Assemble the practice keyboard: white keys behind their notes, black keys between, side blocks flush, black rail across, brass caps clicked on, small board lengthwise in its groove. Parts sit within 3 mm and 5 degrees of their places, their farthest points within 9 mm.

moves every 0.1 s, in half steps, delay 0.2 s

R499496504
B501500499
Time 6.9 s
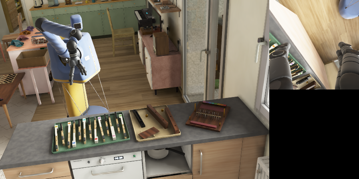C527 R370724762500600501541499591152t500408677i515590678m485590678e297633849

B504500498
B508500496
B512501493
B516501490
B520501489
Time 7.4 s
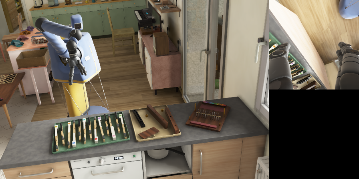C527 R370724761500600501542499591152t500408677i515590678m485590678e297633848

B525501487
B528501484
B532501482
B536501480
B539501478
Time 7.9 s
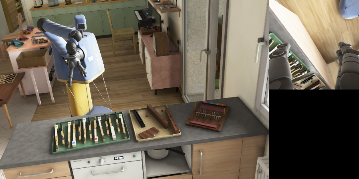C527 R370724754500600501547499589152t500408677i515590678m485590678e301633845

B542501476
B546501474
B548501473
B552501471
B554502470
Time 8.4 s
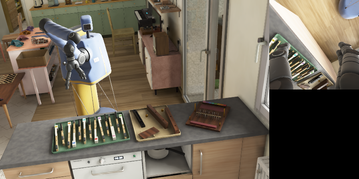C527 R369724742500600501554499584152t500408677i515590678m485590678e308633839

B556502469
B559501467
B560501466
B562501464
B563501464
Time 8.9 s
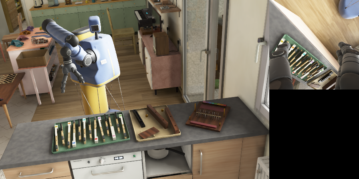C527 R367724728500600501563499578152t500408677i515590678m485590678e317633830

B566501464
B567501463
B567501462
B567501462
B567501462
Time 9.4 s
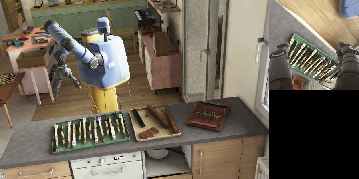C527 R360725707500600501574499568152t500408677i515590678m485590678e325633817

B567501462
B567501462
B568501462
B567501463
B566501463
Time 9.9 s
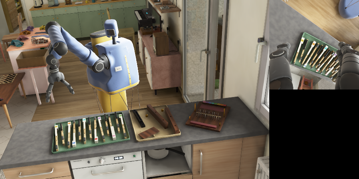C527 R351724690501600501582499557152t500408677i515590678m485590678e332633804

B564501464
B563501465
B561501466
B559501466
B557502468
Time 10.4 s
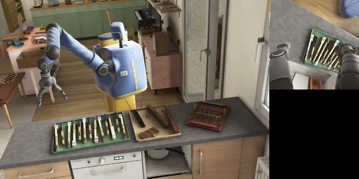C527 R340724674501600501589499545152t500408677i515590678m485590678e337633789

B556502469
B552501470
B549501472
B547501474
B543501476
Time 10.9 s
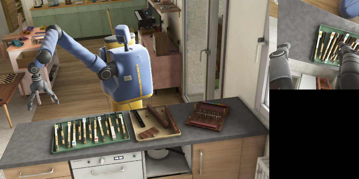C527 R330724662501600501594499534152t500408677i515590678m485590678e340633777

B540501477
B537501479
B533501481
B530501483
B526501486
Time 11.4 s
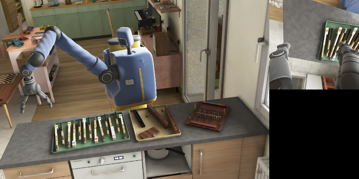C527 R322724654501600501596499527152t500408677i515590678m485590678e341633767

B522501488
B518501490
B514501492
B509500494
B505500497
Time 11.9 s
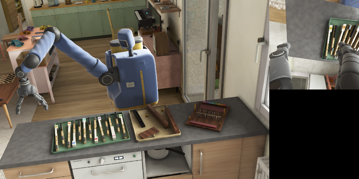C527 R316724650501600501598499521152t500408677i515590678m485590678e341633761

hold
hold
hold
hold
hold
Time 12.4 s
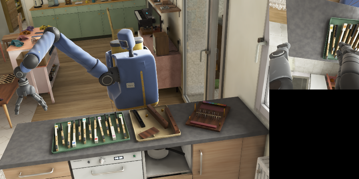C527 R315724649501600500598499521152t500408677i515590678m485590678e341633760

R502494503
R502488503e497498492
R502480503e496490491
R502474503e496482491
R502470503e496478491
R501464502e496472491
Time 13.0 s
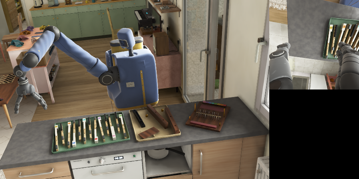C527 R315722649501600501598499521152t500408677i515590678m485590678e341632760

R501458502e496466491
R502452503e499462491
R502446503e503460491
R502448503e501462490
R502452503e498462489
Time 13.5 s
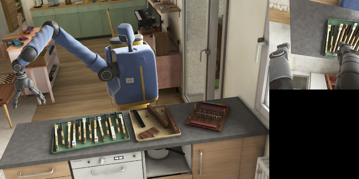C527 R315711649501600500598499521152t500408677i515590678m485590678e341622760

R502454503e498462489
R502454503e498462489
R502454503e496464491
R502454503e496464491
R502454503e498464489
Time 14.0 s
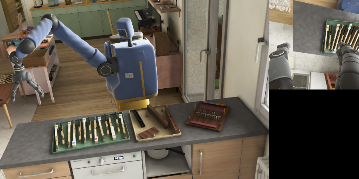C527 R315700649501600501598499521152t500408677i515590678m485590678e342610760

R504456502e498464489
R504458502e496466491
R502456503e498464489
R502454503e496464491
R502456503e496464491
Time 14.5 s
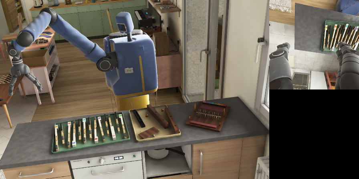C527 R315688649501600501598499521152t500408677i515590678m485590678e342599760

R502458503e496466491
R502458503e496466491
R502452503e498464489
R502452503e498462489
R502456503e496464491
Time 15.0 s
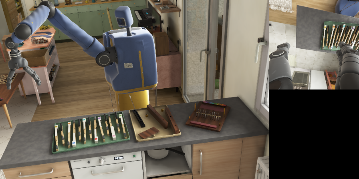C527 R315677649501600501598499521152t500408677i515590678m485590678e342588760

R502458503e495466489
R502452503e498464489
R502454503e498464489
R502456503e498464489
R502456503e498464489
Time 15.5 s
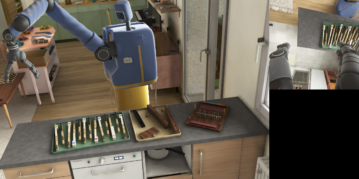C527 R315665649501600501598499521152t500408677i515590678m485590678e342577760

R502456503e498464489
R502458503e495466489
R502456503e495466489
R502454503e498464489
R502454503e498464489
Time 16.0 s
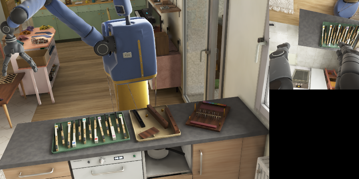C527 R315656649501600501598499521152t500408677i515590678m485590678e342566760

R503456505e498464489
R503456505e498464489
R502454503e498464489
R502454503e497464488
R504454502e497464488
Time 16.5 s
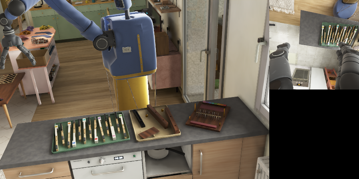C527 R315644649501600501598499521152t500408677i515590678m485590678e342554760

R504456502e497464488
R502454503e497464488
R502454503e498464489
R502458503e496466491
R503464505e492468491
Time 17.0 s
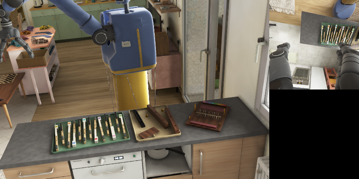C527 R315633649501600501598499521152t500408677i515590678m485590678e342543760

R503470505e489474491
R502478503e492484488
R502484503e497492488
hold
hold
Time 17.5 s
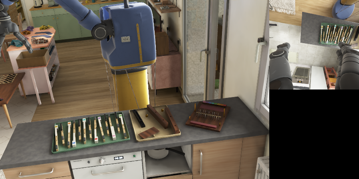C527 R315625649501600501598499521152t500408677i515590678m485590678e341534760

hold
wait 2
E501501
E514513
E541538
E574569
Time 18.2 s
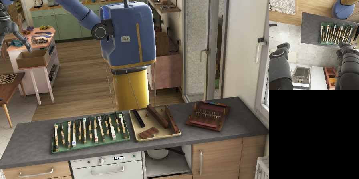C527 R315624649501600501598499521152t500408677i515590678m485590678e341533760

E603595
E615606
E608600
E582576
hold
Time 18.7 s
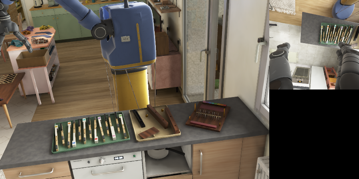C527 R315624649501600501598499521152t500408677i515590678m485590678e341533760

R502496504
hold
hold
hold
hold
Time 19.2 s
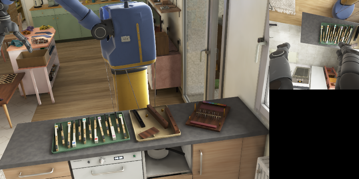C527 R315624649501600501598499521152t500408677i515590678m485590678e341533760

hold
R503506512500494500500t500506500i500494500m500494500
R502518522500484500500t500512500i500488500m500488500
R501536534500474500500t500511500i500489500m500489500
R500548544498466500500t500510499i500490499m500490499
R501566558500456500500t500507499i500490499m500490499
R500578568500446500500t500506500i500489500m500489500
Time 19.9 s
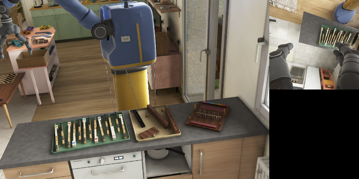C527 R315631654500600501594499534136t500420677i515578679m485578679e338534764

R502588576500438500500t500506500i500488500m500488500
R501594578500436500500t500507500i500488500m500488500e439548559
R501596580500436500500t500508500i500488500m500488500e429562558
R500590576500438500500t500508500i500488500m500488500
R502580568500444500500t500508500i500488500m500488500
